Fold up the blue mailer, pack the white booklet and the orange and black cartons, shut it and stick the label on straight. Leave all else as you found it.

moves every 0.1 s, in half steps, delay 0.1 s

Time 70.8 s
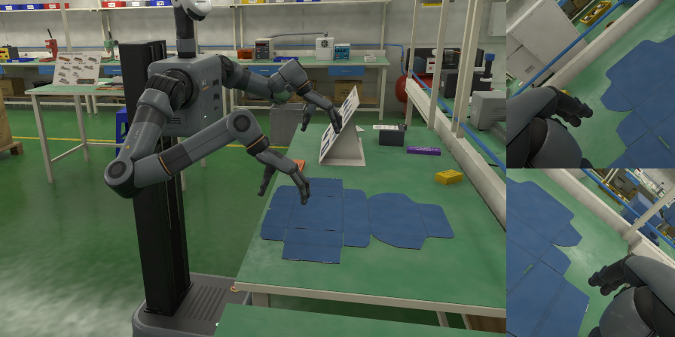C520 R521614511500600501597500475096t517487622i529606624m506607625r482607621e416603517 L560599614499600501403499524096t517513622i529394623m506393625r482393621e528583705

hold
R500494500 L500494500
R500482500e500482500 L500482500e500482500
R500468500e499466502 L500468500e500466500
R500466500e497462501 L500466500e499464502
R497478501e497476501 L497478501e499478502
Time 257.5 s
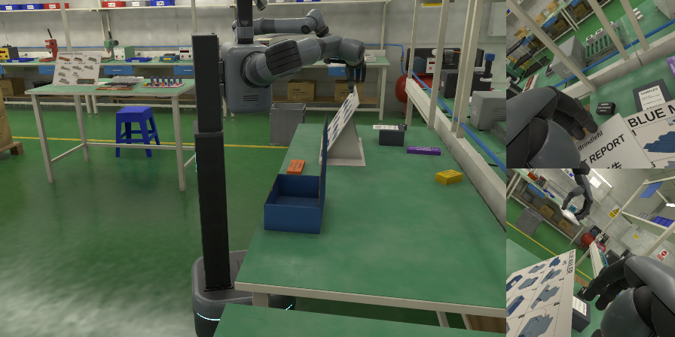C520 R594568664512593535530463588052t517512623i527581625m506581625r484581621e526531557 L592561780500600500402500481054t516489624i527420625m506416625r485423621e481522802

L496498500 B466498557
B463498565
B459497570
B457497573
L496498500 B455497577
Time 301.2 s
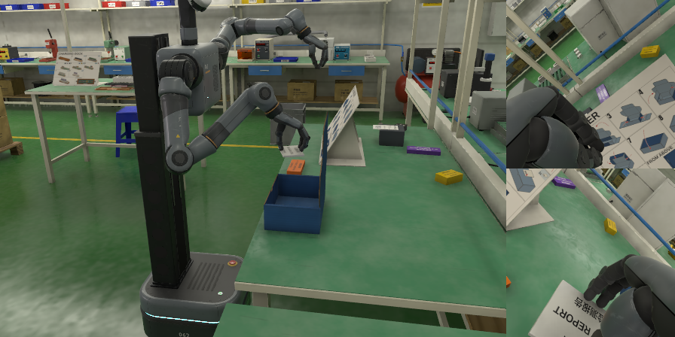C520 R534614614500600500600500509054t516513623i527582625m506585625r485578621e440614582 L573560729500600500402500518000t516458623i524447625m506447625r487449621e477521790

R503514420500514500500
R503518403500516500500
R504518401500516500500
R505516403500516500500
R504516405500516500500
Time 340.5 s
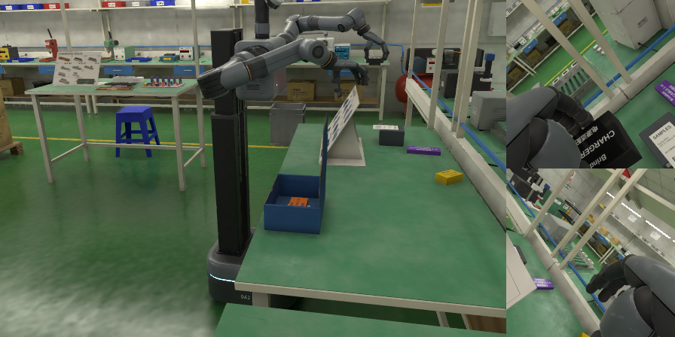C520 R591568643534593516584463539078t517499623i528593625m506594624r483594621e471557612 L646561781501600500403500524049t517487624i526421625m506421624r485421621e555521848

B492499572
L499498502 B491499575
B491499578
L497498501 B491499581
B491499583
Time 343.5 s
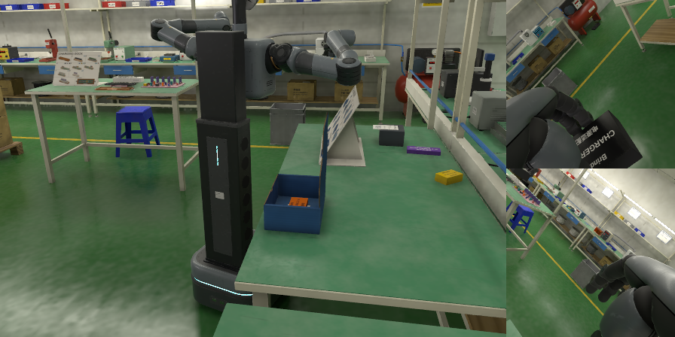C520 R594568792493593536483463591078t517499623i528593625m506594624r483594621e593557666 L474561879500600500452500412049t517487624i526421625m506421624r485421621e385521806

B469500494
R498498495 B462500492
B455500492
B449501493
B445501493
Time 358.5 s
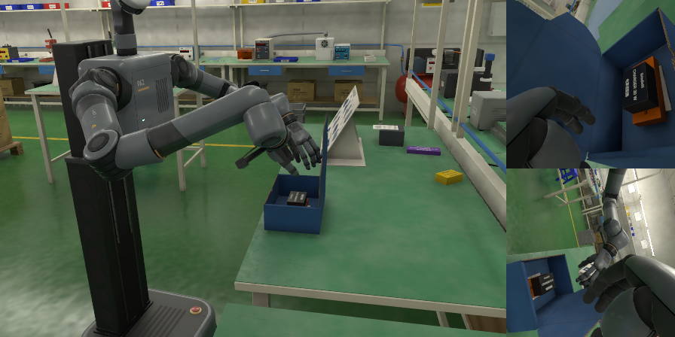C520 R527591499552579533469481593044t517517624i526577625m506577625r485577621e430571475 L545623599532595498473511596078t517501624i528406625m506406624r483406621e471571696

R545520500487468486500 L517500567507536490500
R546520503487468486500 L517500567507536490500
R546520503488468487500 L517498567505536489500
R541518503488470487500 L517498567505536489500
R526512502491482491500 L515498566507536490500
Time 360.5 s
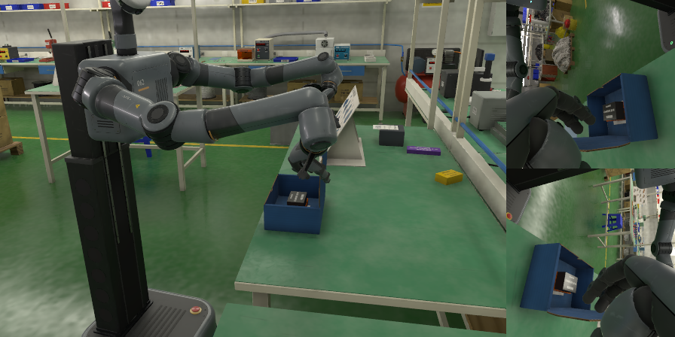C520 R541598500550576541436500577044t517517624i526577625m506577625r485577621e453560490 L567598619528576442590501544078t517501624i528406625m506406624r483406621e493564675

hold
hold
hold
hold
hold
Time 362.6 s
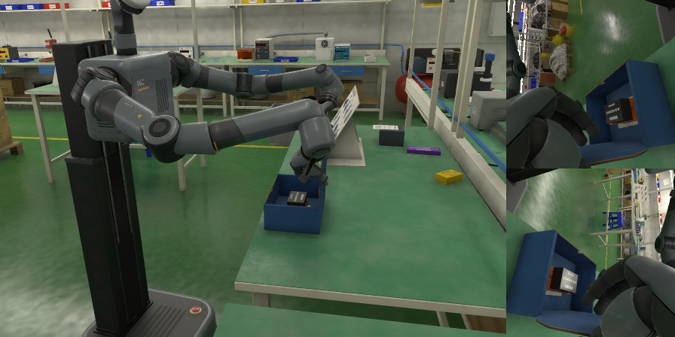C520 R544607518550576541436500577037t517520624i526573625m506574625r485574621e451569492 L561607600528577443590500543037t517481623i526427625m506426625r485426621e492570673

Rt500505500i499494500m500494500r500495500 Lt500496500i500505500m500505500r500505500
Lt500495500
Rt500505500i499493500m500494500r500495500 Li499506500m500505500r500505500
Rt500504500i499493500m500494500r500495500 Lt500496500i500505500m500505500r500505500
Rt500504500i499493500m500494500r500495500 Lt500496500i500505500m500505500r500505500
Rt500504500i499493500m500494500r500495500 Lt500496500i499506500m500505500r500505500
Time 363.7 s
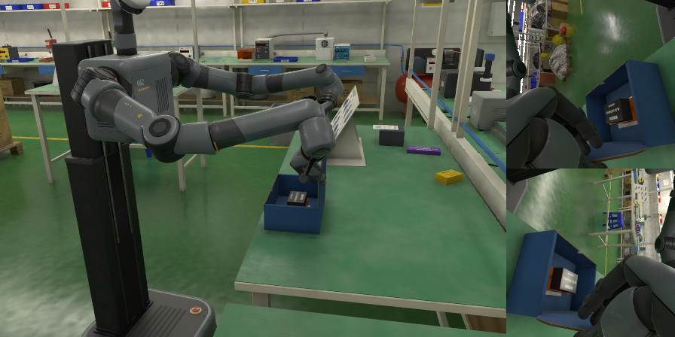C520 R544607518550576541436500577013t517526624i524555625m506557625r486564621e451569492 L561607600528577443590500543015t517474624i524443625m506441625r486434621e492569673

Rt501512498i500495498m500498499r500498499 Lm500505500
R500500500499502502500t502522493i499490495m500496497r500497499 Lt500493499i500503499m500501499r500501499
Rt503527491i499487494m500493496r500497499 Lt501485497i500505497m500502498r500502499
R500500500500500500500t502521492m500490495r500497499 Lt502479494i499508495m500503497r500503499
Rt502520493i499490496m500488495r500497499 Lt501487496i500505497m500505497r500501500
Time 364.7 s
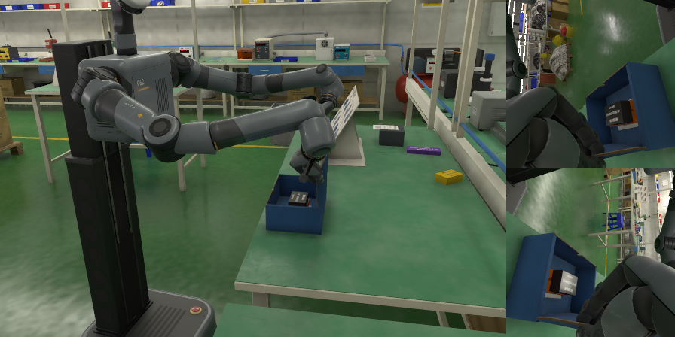C520 R543607518549577541436500577000t516533623i523546623m506554625r486560620e452569492 L561607600528577442590500543002t517467623i524452623m506444625r486437620e493569672

Lt503480492i499510495m500509495
R495500504500510500500 L494498499500492500500r500502500
R486500511499524502500 L484496496502476501500t503479492i499513495m500511495r500502500
R478500516495534504500 L474494493504466502500
R477500519495538504500 L471494492503462504500e463492555
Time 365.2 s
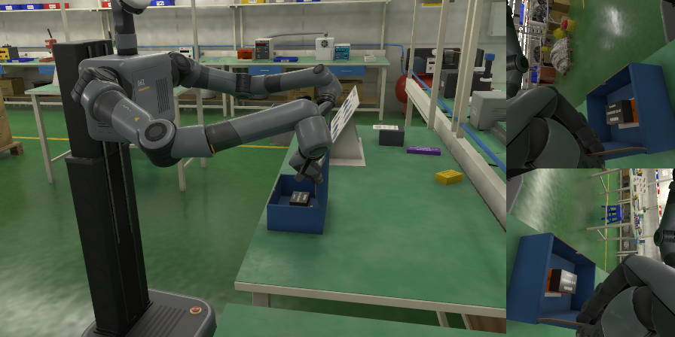C520 R543607518552577537442500582000t516533623i523546623m506554625r486560620e447572488 L561608600532577445587500550000t517466622i524452623m506445624r486439620e490570676

R480498521498538504500 L473496491503462504500i499512494r500502499
R485498521500538504500 L475498487504464505500
R486498522499538506500 L476498485504464506500
R486498522499536506500 L479498485502464505500
R488498523499536506500 L480496483502464505500
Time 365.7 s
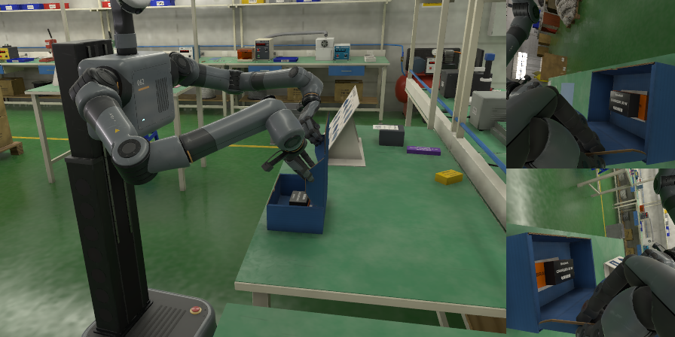C520 R538607524557581513477500597000t517533623i523546623m506552624r486560620e432579480 L554607597546581464561500579000t517466623i523453623m506447624r486441620e481567689

R492498525500536509500e481500488 L481496479504464509500
R494498529501536512500 L483498476504464509500
R497500528501536512500t503522492i499487494m500493496r500499500 L487498473503464511500m500506497
R499502529500534509500 L487500473503466511500
R500504531501534507500 L487500473501466507500
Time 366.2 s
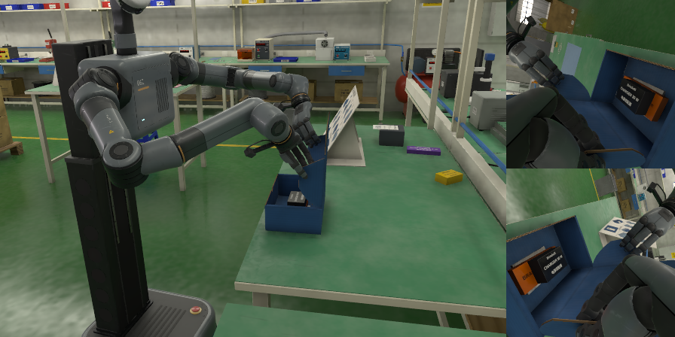C520 R536606529551586496508500600000t517534623i523547624m506551624r486559620e430579479 L550607593548586482535500594000t517466623i523453624m506449623r486441620e480564691

R492510529501530498500 L481506479499470497500
R477520524498522486500 L471516487496478487500i499514493m500504498
R463530519497514476500i499486493m500496498r500499500 L459524497492486476500
R455536513494506468500 L453530503491494469500
R454542510493498465500 L453538508493500465500
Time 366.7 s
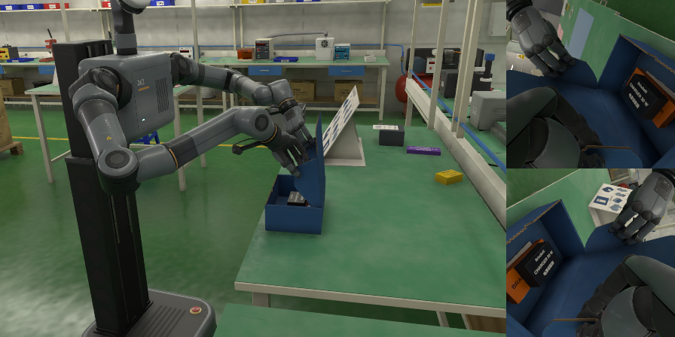C520 R531610536558580482532498595000t517534623i523547624m506550623r486558620e419588479 L542610589560580491511503599000t517465622i524452624m506450623r486441620e472571695

R455550509491494464500 L457546509494504463500
R459556506490496466500 L462552512494504463500
R461562505491496469500 L467560512495504466500
R467568503492496471500 L471566512498502470500t502480492i499516492m500502499
R472572502493498474500 L478570511496500473500
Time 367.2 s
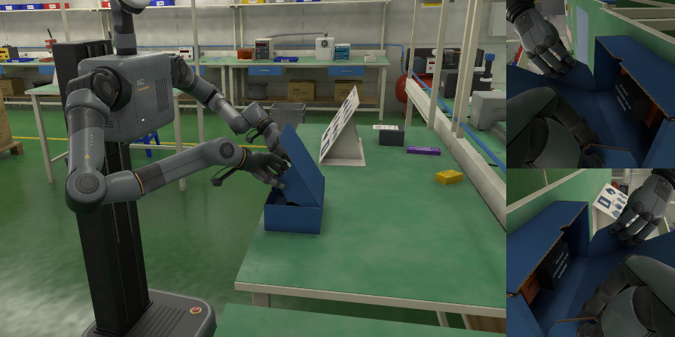C520 R521621538581556480527495596000t516534623i524547624m506549623r486558620e397601485 L532621591581556484516505599000t517465622i524452624m506450623r486441620e449591697

R479560501494500481500i499484492m500498499r500499500 L484560510497498480500
R489534499
R498514499 L500514504
hold
L502506501502500501500
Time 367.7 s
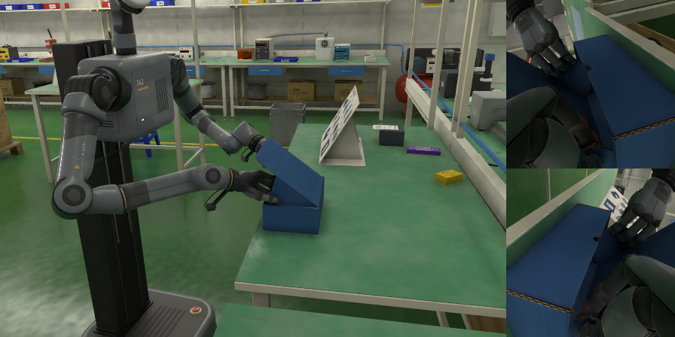C520 R517630538587545479526494596000t516534623i523547624m506549623r487557620e390606490 L529630592588545483516506598000t516465622i524452624m506449623r486441620e438599693

hold
L500500500500500500500
hold
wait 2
Rt505521492i499483492m500498500r500499500
L500500500500500500500
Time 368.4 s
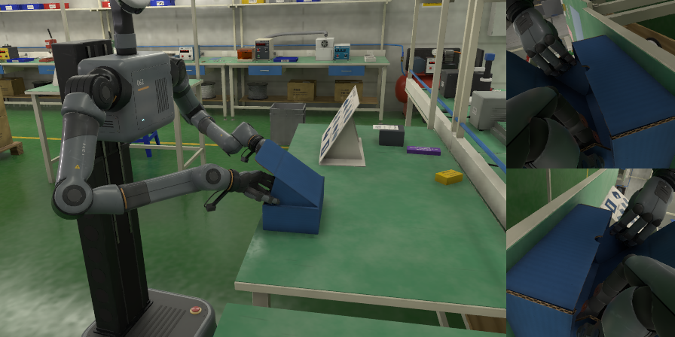C520 R517630538587545479527495596000t516534623i523547624m506550623r487557620e390606490 L529630592588545483516506598000t516465622i524452624m506449623r486441620e438599693

Lt503480493i499517491m500502500
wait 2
Rt503514496i499490496m500499500 Lt502488496i499510495m500501499
Rt500502499i500498499m500499500 Lt500498499i500502499m500500499
Rt500499500i500501500m500501500r500501500 Lt500501500i500499500m500499500r500499500
Rt500499500i500501501m500502500r500502500 Lt500502500i500499500m500499500r500498500
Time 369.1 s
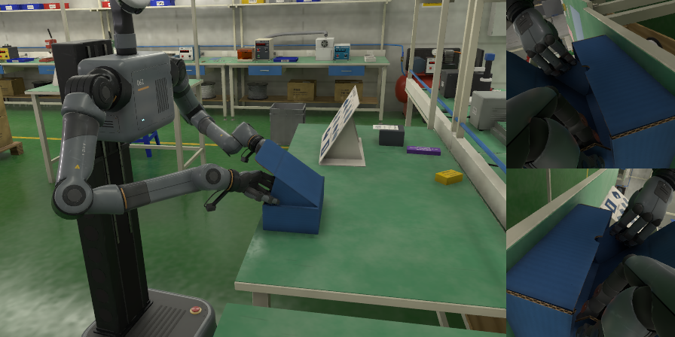C520 R517630538586545479527495596000t516532623i524548624m506550624r487556620e390606490 L529630592588545483516506598001t516466623i524451624m506448623r486441619e438599693

Rt501499500i500502501m500503500r500503500 Lt500502500i500498500m500498500r500497500
Rt501499500i500502501m500503500r500503500 Lt500502500i500498500m500497500r500497500
Rt501494500i501510501m500510501r499508501 Lt501507500i501489500m500489500r499492501
Rt501488500i502519500m500514500r499513501 Lt501513500i502482500m500489500r499489501
Rt500484501i502523500m500518501r498517501 Lt501510501i502483501m500487501r499489501
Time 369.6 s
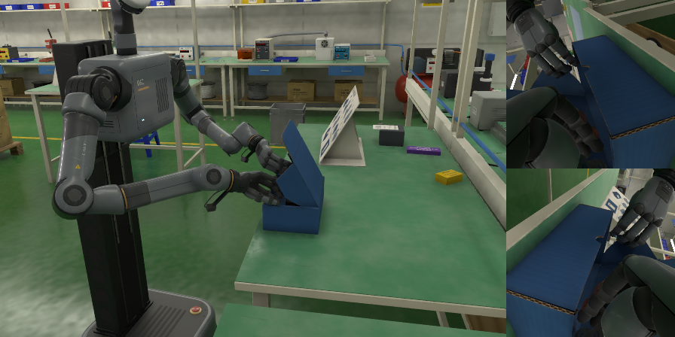C520 R518631538586546479526495596017t517525623i524557625m506560624r486565621e390606490 L529630592588545483516506598018t517474623i525441624m506439623r486432620e438599693

Rt500485500i502521499 Lt500504501m500491501r499494501
Rt500492500i501513500m500513501r499509500 Lt500499501m500494501r500499500
Rt500498500m500508500r500504500 Lt500498500r500502500
Rt500502500r500501500 Li500499500r500503500
Lr500502500
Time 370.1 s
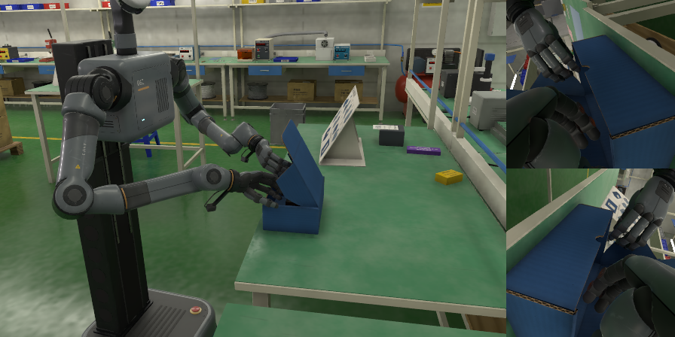C520 R518631538586546479527495596048t517514624i526578625m506578625r485579621e390606490 L529630592588545483516506598031t517477623i526430625m506430625r485429621e438599693

Rt500502500
hold
Re503496495
Re511482479
Re517472466
Re520468465
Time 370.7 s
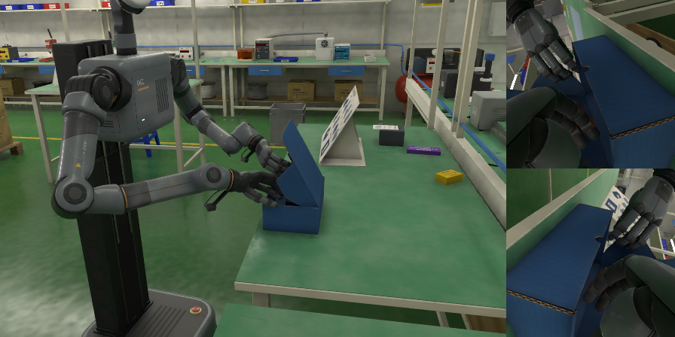C520 R518630538586546478527495596047t517515624i526578625m506578625r485579621e392603486 L529630592588545483516506598031t517477623i526429625m506430625r485429621e438599693

Re522468466
Re520468470
Re521468472
R500498500500500500500e522468475
Re521470477
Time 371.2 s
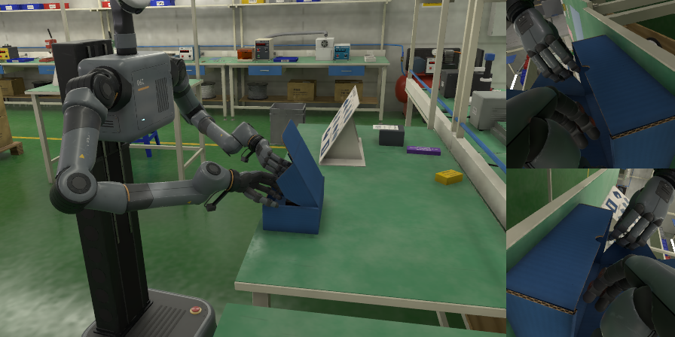C520 R518631538586545478527495596047t517515624i526578625m506578625r485579621e396596480 L529630592588545483516506598031t517477623i526429625m506430625r485429621e438599693

Re523470478
R490496502e511470479 L492496503502500501500
R470484505e491474482 L478490504
R452470511503502499500e471478483 L459482510504500502500
R438456515507506499500e458480485 L445472519505500507500
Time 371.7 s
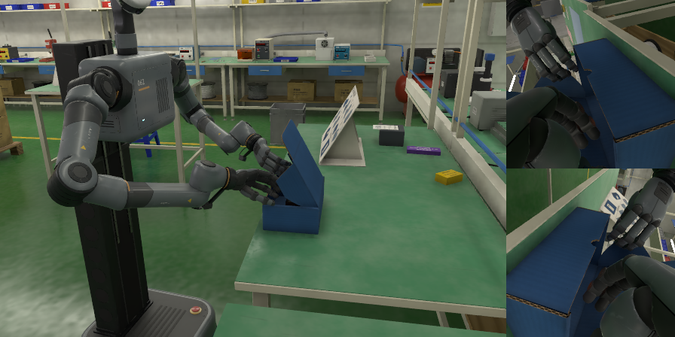C520 R514628539586546478527495596047t517515624i526578625m506578625r485579621e399588474 L526629593587546483516505599031t517477623i526429625m506430625r485429621e436598694

R446444513514512498500 L459470528511502514500
R468442506521520498500 L489480535515502523500
R484442501526524498500 L512488538518502530500
R489442499528524498500 L522490540520500531500
R487440498528526498500 L521488542523500530500
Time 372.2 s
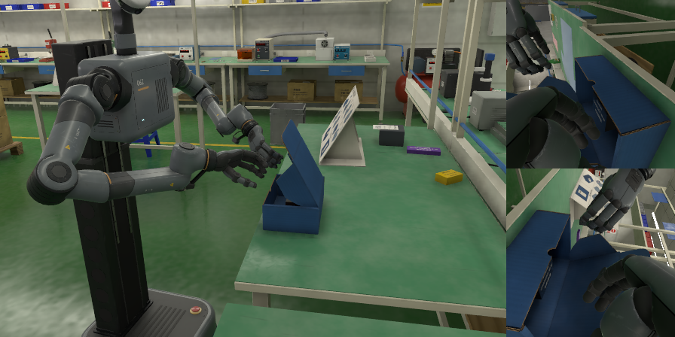C520 R503613541583549473541478588047t517515624i526578625m506578625r485579621e389587473 L521624603577563489518495598031t517477623i526429625m506430625r485429621e444578706

R485438499529526497500 L520488544523500530500
R486438502529526497500 L525490544523498530500
R491442504529526497500 L533492541523496530500
R504450513529526497500e524544532 L545496530523494530500
R519458528527526496500e548558547 L557502511523494530500
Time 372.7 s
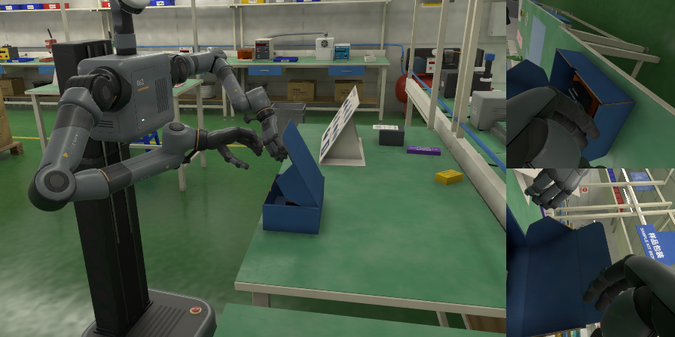C520 R500596542576556467561453564047t517515624i526578625m506578625r485579621e387596480 L529622615556583509519477595031t517477623i526429625m506430625r485429621e464548705

R529466540526526498500 L571508498523494530500
R534470544528526498500 L582512493523494530500
R534470544529526497500 L590514486522494527500
R534470544529526497500 L595514472518492523500
R534470544529524497500 L594516461511490517500
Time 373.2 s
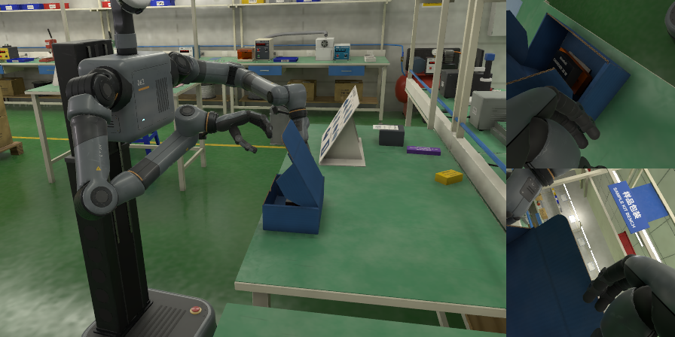C520 R508588552570562465571440536047t517515624i526578625m506578625r485579621e402610496 L548625614534590527522464591031t517477623i526429625m506430625r485429621e481561691

R534468544529524497500 L593518451503490513500
R532468543528526498500e576506575 L589520445493490510500
R532470543528526498500e587486554 L586520445483490507500
R534470544527524496500e589472541 L568520443472490506500
R534468544527524496500e587464540 L537516440468492506500
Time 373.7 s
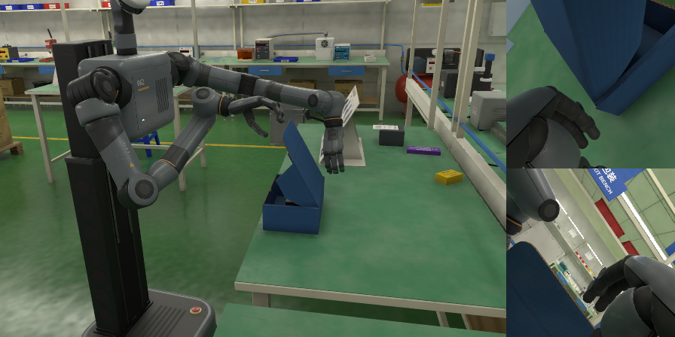C520 R518580565563571467574433497047t517515624i526578625m506578625r485579621e427612520 L573631597519596522518474595031t517477623i526429625m506430625r485429621e498569658

R523474534521520498500e567468532 L512514441465494507500
R509486518512510499500e530482516 L496512442464494509500
Re505496503 L488512444464496509500
L485510445463498510500
L488510449464498513500
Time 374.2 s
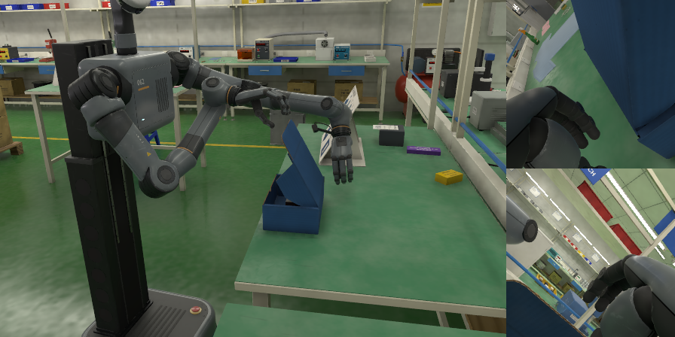C520 R521576570560573469572433483047t517515624i526578625m506578625r485579621e436607524 L572634582510599494516505599031t517477623i526429625m506430625r485429621e498573652

L491510453466498514500
L491510455468500515500
L490510454467502517500
L490508463473502513500
L494504481
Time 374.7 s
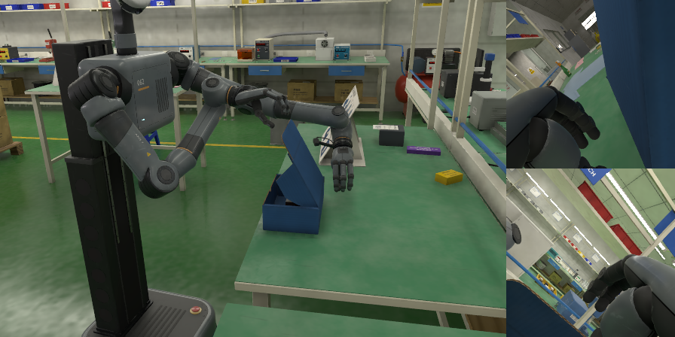C520 R521576570560573469572433484047t517515624i526578625m506578625r485579621e436607524 L568636568496593463512537592031t517477623i526429625m506430625r485429621e498577640

hold
hold
hold
hold
R509518491499500497500t500503500i500497500m500497500r500497500e499496475 L491504500t500498500i500504500m500503500r500502500
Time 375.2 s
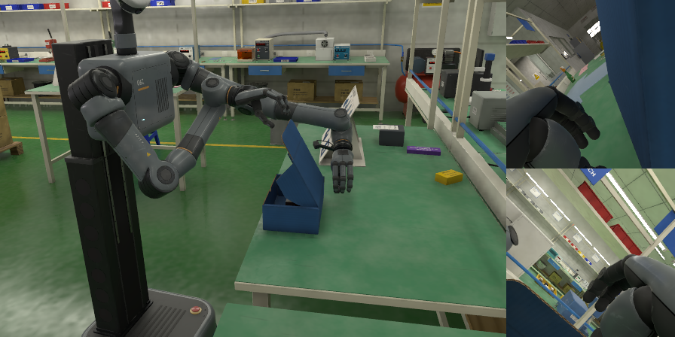C520 R521576570560573469572433484047t517515624i526578625m506578625r485579621e436607524 L568637567495592461512540591031t517477623i526429625m506430625r485429621e498577636

R517536484t500505500i499495500m500495500r500495500e500492453 L481506502t500495500i499506500m500505500r500505500
R520544479497498496500t500505500i499495500m500495500 L474506502497498501500i499506500m500505500
R519544481498498495500t500501500i500499500m500499500r500496500e476510477 L475504501t500496500i499507500m500505500r500505500
R519544481500500496500t500508499i500495499m500498500e472512485 L475506501t500496500i499507500m500505500r500505500
R518538482500500496500t500501500i500499500 L477506502i499507499m500505500r500505500
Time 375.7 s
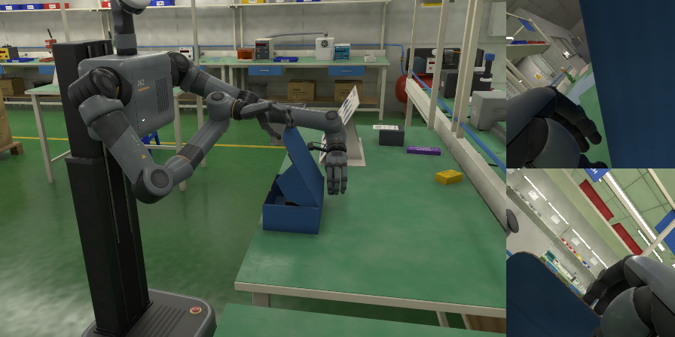C520 R526587565563570468570430485037t517520624i526573625m506574625r485573621e432608516 L562638567495591460511541591017t517472623i525439625m506437625r486436621e494583646

R513524488t500505499i500496499 L486504502t500496500i499507499m500505500r500505500
R504510497t500498500i500501500 Lt500496500i499506500m500505500r500505500
Lt500496500m500505500r500505500
Lt500496500i500504500m500505500r500505500
Lt500496500m500505500r500505500
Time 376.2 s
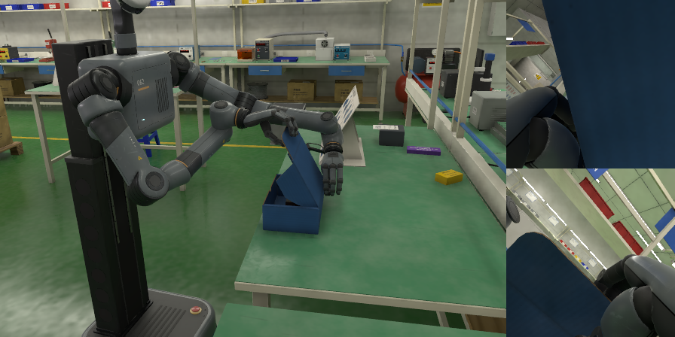C520 R528591563564570468569429485034t517522623i526572624m506572625r485572621e431608514 L560639567495591460511541591005t517467624i524446625m506444625r487443621e493585648

Lt500495500m500505500r500505500
R500498500 Lt500495500
Lt500495500
Lt500499500i500501500
Lt501492497i500505498m500502498
Lt502483493i499511495m500505497
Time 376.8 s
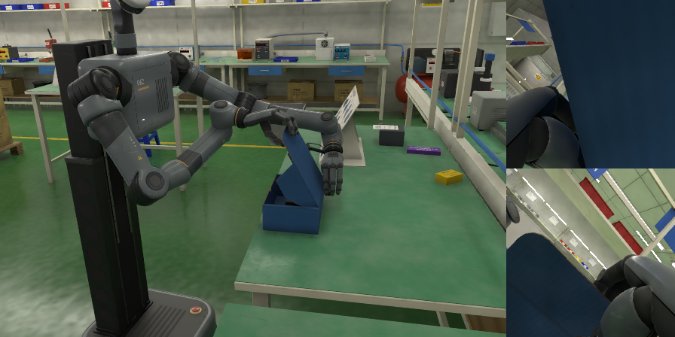C520 R528590563564570468569429485034t517521623i526572624m506572625r485572621e431608514 L560639567495591460511541591000t517461624i524448625m506449625r487448621e493585648

Lt502481492i499512495m500505497
Rt500504500i500496500m500495500r500495500 Lt501490496i499507497m500502499
Lt501499500i500501500m500499501
Ri500496500m500495500r500495500 Lt501500500
Rt500503500i500496500m500495500r500495500
Rt500503500i500496500m500495500r500495500 Lt500499499i500502499
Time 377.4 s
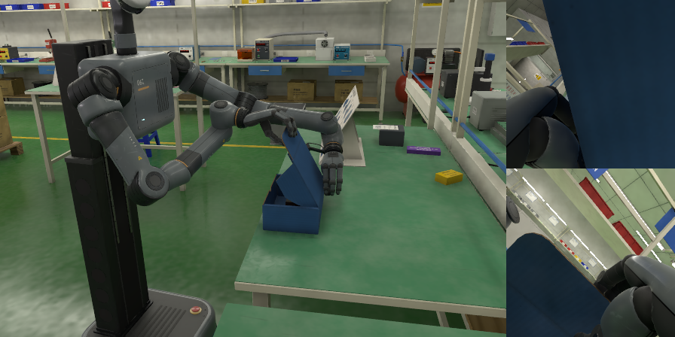C520 R528590563564570468569429485025t517525623i525567624m506566625r486567621e431608514 L560639567495591460511541591000t517460623i524448625m506450625r487448621e493585648

Rt500503500i500496500m500495500r500499500 Lt500498499m500501499
Rt500503500i500496500m500495500r500501500
Rt500503500i500496500m500495500
Rt500504500i500496500m500500499
Rt500504500i500496500 Li500502499
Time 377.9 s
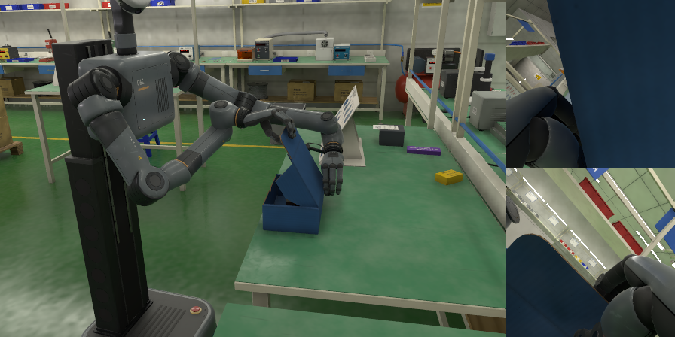C520 R528590563564570468569429485015t517529623i525562624m506560625r486566621e431608514 L560639567495591460511541591000t516460623i524448625m506450624r487448621e493585648

Rt500504500i500496500m500502500
Rt500504500i500495500
Rt500504500i500500499
Rt500504500i500501500 Lt501497499i500503499
Rt500504500
